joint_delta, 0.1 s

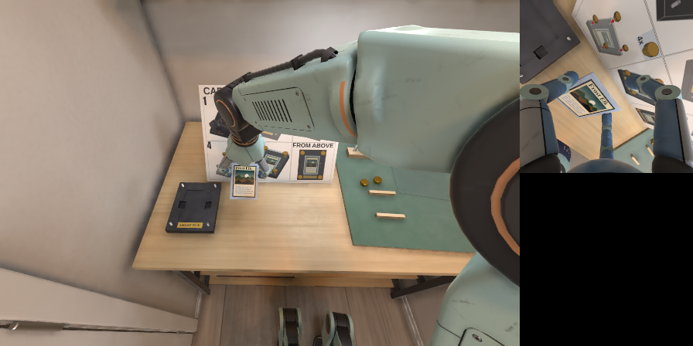R joints -37 11 100 -17 47 106, 425 284 128, 25 6 -97, 50 -86 8, 77, tips 0 -54 147, 34 20 146, -40 24 146. Torso joints 167. Base. Camera 55 216 571, 62 5 -79, 8 -100 0

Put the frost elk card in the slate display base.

R450576392532593509485t500506500i500500500m505493499
